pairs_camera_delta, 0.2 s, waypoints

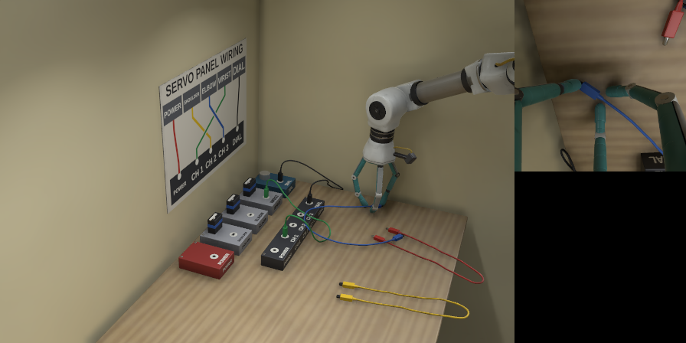R 305 90 1617, -2 85 52, -87 24 -43, 31, tips 0 -36 199, 13 7 200, -13 8 200. Base. Camera 1587, 1 -89 -46

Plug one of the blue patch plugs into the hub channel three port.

position x=-1 y=+1 z=+1 rotation rx=+0.0 ry=+0.0 rz=+0.0 grip=-1 thumb thumb_x=+0 thumb_y=+0 thumb_z=+0 index index_x=+0 index_y=+0 index_z=+0 middle middle_x=+0 middle_y=+0 middle_z=+0 | base forward=+0 left=+0 turn_left=+0.0
